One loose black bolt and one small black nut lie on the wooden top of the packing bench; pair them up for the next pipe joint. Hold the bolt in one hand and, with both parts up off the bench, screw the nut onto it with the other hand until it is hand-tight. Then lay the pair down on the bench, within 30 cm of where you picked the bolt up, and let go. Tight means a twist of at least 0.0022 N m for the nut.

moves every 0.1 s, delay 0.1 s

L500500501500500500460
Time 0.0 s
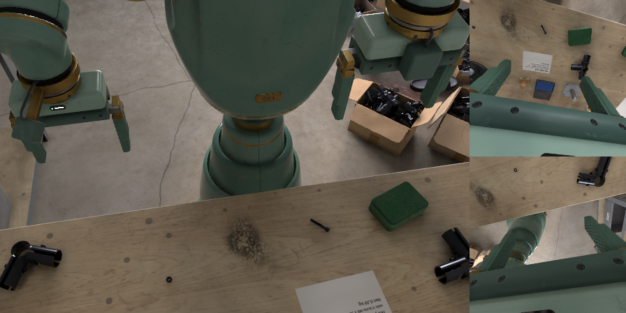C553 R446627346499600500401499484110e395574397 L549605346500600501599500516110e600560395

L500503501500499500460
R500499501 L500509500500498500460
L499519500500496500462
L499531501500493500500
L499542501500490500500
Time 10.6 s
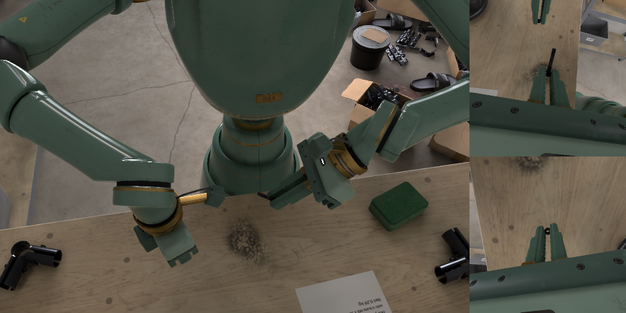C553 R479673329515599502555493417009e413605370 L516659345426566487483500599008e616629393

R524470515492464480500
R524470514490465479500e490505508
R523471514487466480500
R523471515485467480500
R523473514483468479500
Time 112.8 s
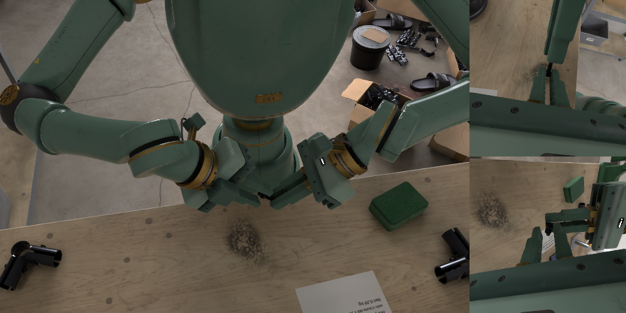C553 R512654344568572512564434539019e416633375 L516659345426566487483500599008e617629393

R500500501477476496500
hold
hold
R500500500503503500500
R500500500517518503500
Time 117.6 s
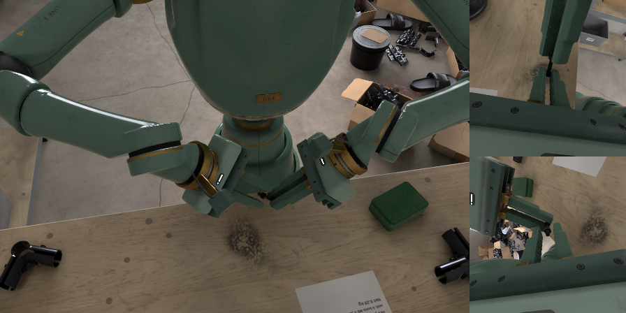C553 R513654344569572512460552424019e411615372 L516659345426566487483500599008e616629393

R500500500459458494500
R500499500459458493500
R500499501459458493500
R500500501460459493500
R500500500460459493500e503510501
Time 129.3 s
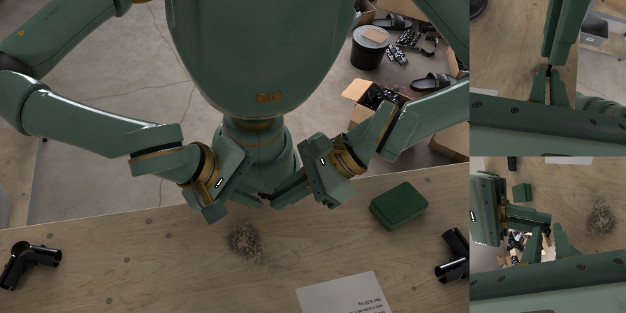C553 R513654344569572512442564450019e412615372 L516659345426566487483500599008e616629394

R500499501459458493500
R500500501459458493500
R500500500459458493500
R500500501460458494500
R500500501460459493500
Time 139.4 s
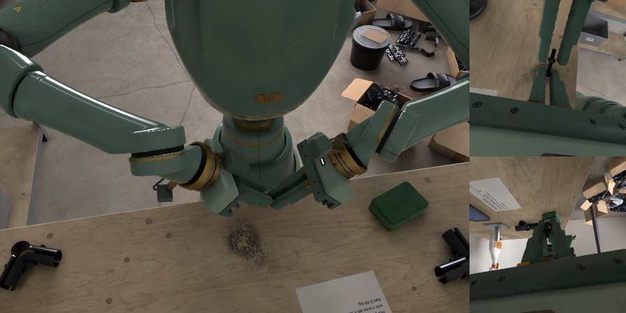C553 R513654344569572512476506597019e413601371 L516659345426566487483501599008e616629393

R500500500501501500500
hold
R499499500
hold
hold
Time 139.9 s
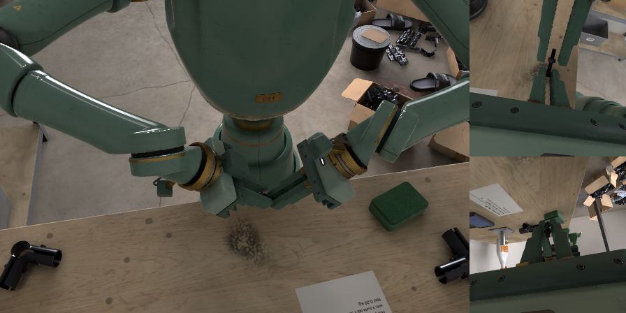C553 R513655344568572512480503598019e413600370 L516659345426566487483500599008e616629393

hold
R500500501483482497500
R500500501465465494500
R500500500459459493500e497514502
R500499500460458493500
R500499501460458494500
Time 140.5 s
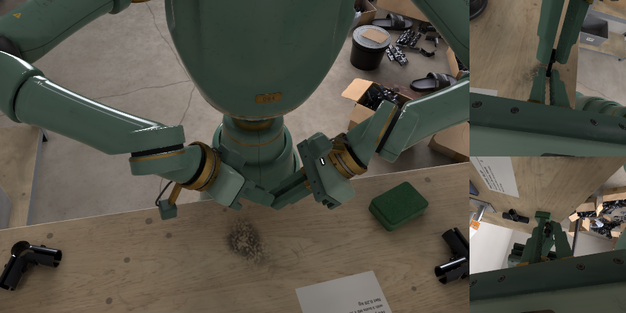C553 R513655344569572512444542572019e412605371 L516659345426566487483500599008e616629393

R500500501459458493500
R500500500459458493500
R500500500460459493500
R500500501459459493500
R500500501459458493500e501511501
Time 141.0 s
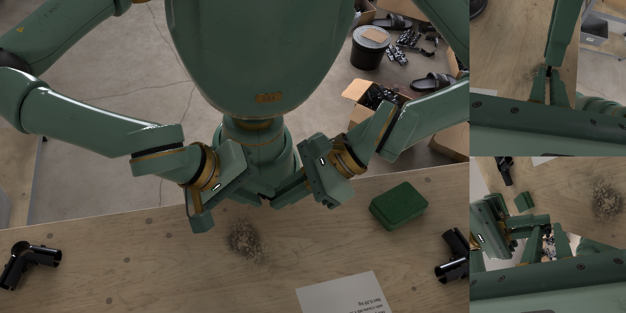C553 R513655344569572512434569470019e412614372 L516659345426566487483500599008e616629394

R500499501459458494500
R501499500460459493500
R500500501460458493500
R500500501460459494500
R500500501459459493500
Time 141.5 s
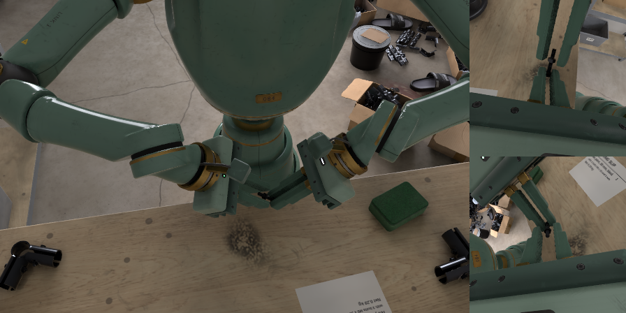C553 R513655344569572513498519402019e413621373 L516659345426566487483500599008e616629393

R500500500459458493500
R500500500459458493500
R500500501459459493500
R500500501460459493500
R500499501460459494500e504509501
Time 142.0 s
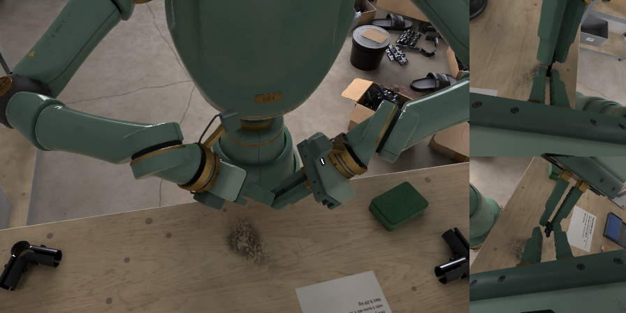C553 R513655344569572512564448444019e414629374 L516659345426566487483500599008e616629393

R500499500459458493500
R500500500459458493500
R500500501459459493500
R501500501462462494481
R501500501477476496500
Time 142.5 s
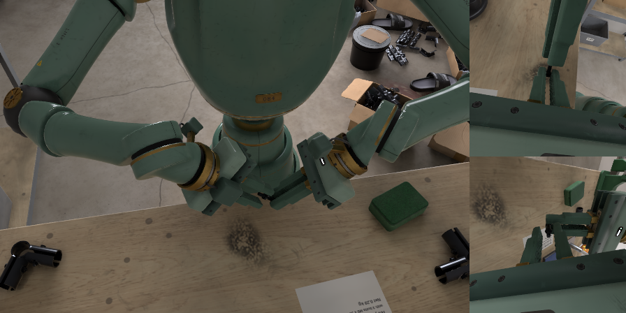C553 R513655344568572512559436549019e417635375 L516659345426566487483500599008e616629393

R500499500492491498500
hold
R500500500503503501500
R500500501518518503500
R500499501533534506500
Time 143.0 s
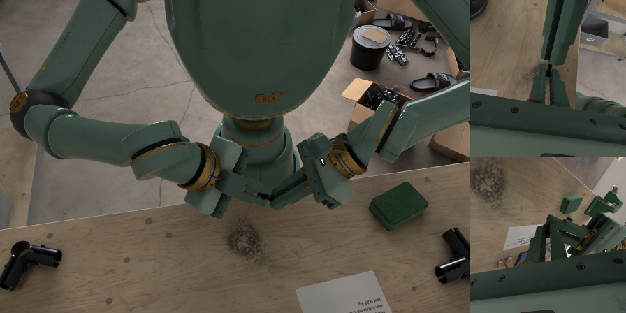C553 R513655344568572512543446572009e418637375 L516659345426566487483500599008e616629393

R500499501539540507500
R500499500540541507500
R500500500540542507500
R500500500540542507500
R500500501540541507500
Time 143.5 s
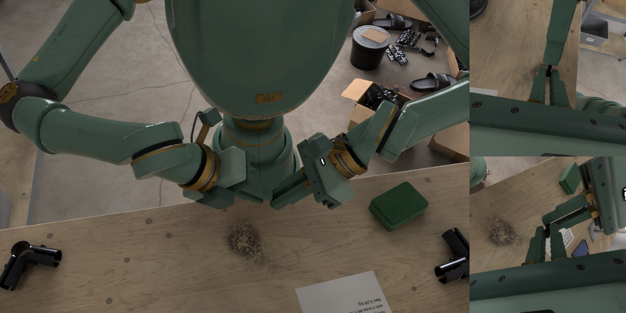C553 R513655344569572512572435478009e415630374 L516659345426566487483500599008e616629393

R500499501540541507500
R500499500541542507500
R500500500541542507500
R500500501541541507500
R500500501541541507500e497483497
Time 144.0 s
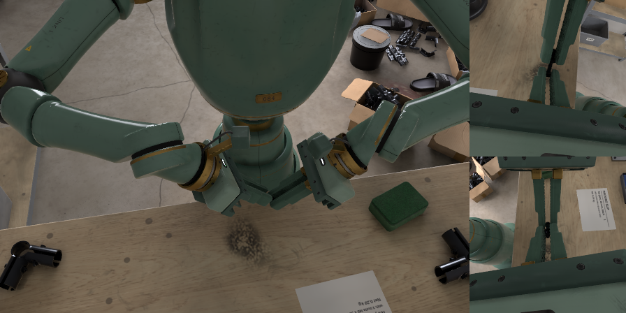C553 R513655344569572512525493403009e413624373 L516659345426566487483500599008e616629393

R500500501540542507500
R500499501540542507500
R500499501541541507500
R500500501541541507500
R500500501541541507500
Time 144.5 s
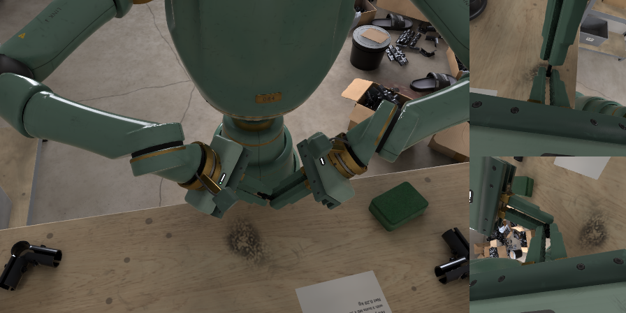C553 R513655344569572512450559437009e412616372 L516659346426566487484500599008e616629393

R500500501541542507500
R500499501540542507500
R500499501540541507500
R500499501541541506500e502483498
R501500501541542507500
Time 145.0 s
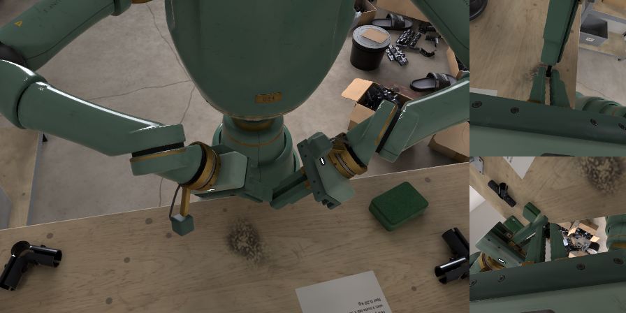C553 R513655344568572512428563531009e412608371 L516659345426566487484500599008e617629393

R501500501540542507500
R500499501537539506510
R500499501523524504500
hold
R500500500501501500500
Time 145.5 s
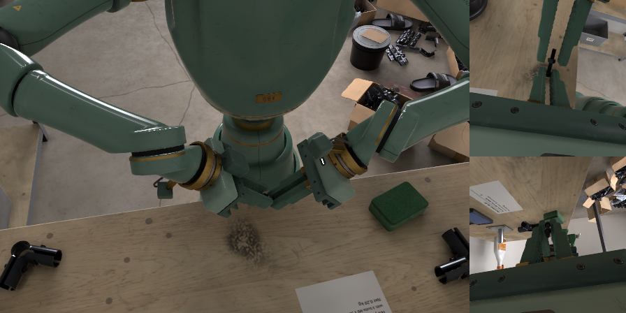C553 R513655344568572512479504598019e413600370 L516659345426566487483500599008e616629393

hold
hold
hold
R500499501483482497500
R500499501466464494500
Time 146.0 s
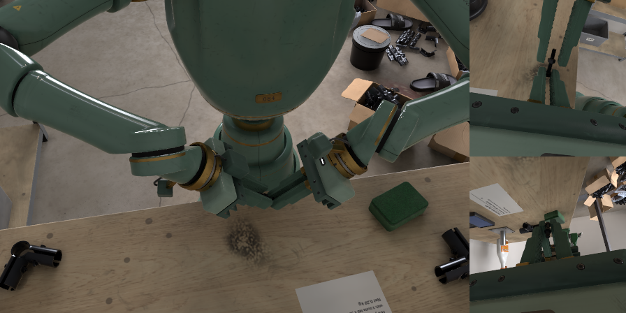C553 R513655344569572512480503598019e413600370 L516659345426566487483500599008e616629393

R500500500460459493500
R500500500459459493500
R500500501459458493500e498512502
R500499501459459494500
R500499500459459494500
